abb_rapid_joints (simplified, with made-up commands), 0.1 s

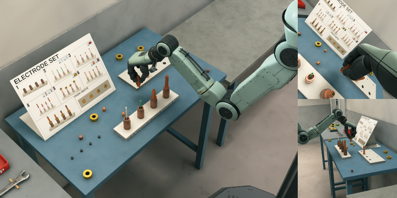R joints 11 18 105 3 -86 -4, 668 -80 152, 1 0 -100, 99 -11 1, 4, tips 19 43 148, 31 68 150, 8 66 149, -14 52 68. Torso joints 734. Base. Camera 103 1056 1402, 28 -62 -74, -91 -41 0
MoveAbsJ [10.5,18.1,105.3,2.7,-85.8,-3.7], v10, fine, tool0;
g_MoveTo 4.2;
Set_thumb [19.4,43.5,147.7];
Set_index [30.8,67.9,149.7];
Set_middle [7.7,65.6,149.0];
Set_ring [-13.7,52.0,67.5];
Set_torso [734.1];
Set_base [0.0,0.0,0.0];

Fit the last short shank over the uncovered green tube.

MoveAbsJ [5.1,16.6,111.5,-2.6,-91.2,3.7], v300, fine, tool0;
g_MoveTo 0.0;
Set_thumb [21.3,58.1,142.6];
Set_index [28.7,58.3,146.0];
Set_middle [7.5,59.0,146.0];
Set_ring [-13.7,52.1,67.5];
